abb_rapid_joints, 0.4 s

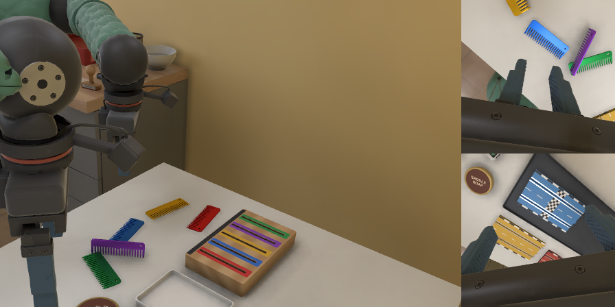R joints -2 113 6 109 113 -86 20, 607 -609 265, 0 0 -100, 0 -100 0, 110. L joints 96 11 -89 93 95 -92 72, 712 -192 148, 0 0 -100, -20 -98 0, 30. Torso joints 516. Camera 661 -1048 613, 26 85 -45, 96 -25 8
T_ROB_R: MoveAbsJ [-2.2,113.4,6.0,108.7,112.9,-85.6,19.6], vmax, fine, tool0;
T_ROB_R: g_MoveTo 110.0;
T_ROB_L: MoveAbsJ [95.9,10.5,-88.7,93.4,95.5,-91.6,71.8], vmax, fine, tool0;
T_ROB_L: g_MoveTo 30.0;
Set_torso [516.2];

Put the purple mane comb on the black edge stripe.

T_ROB_R: MoveAbsJ [-2.2,113.3,6.0,108.8,112.8,-85.5,19.7], vmax, fine, tool0;
T_ROB_L: MoveAbsJ [93.9,3.3,-90.5,90.0,93.6,-89.2,72.0], vmax, fine, tool0;
Set_torso [517.8];
